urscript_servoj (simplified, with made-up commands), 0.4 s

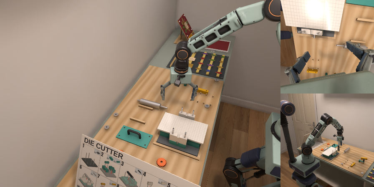R joints 37 35 37 102 -27 51 80, 515 -77 953, 0 0 -100, 93 37 0, 138. Torso joints 376. Base. Camera 338 681 1657, 35 -67 -65, -90 -43 -4
servoj([0.6422, 0.6147, 0.6425, 1.7872, -0.4630, 0.8963, 1.3962])
rq_move(0)
set_torso([0.376])
set_base([0.000, 0.000, 0.0000])

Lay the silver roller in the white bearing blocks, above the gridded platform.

servoj([0.5401, 0.7262, 0.5574, 1.6152, -0.4593, 0.9281, 1.6619])
